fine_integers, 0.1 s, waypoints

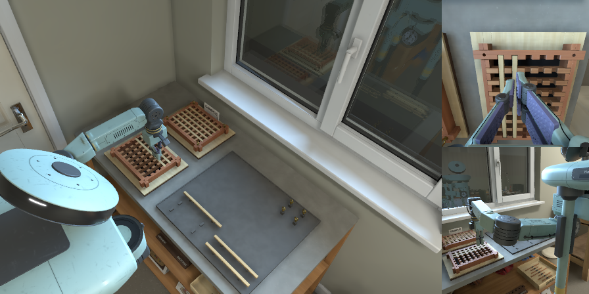R 540 391 85, 0 0 -100, -99 -14 0, 3. Base. Camera 141 -542 1250, 41 52 -75, 81 -58 4
54032,39081,8500,-23682,20622,-40,284,0,0,0

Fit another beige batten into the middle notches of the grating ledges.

55030,29253,9758,-23652,20588,11,2585,75,-16,-1
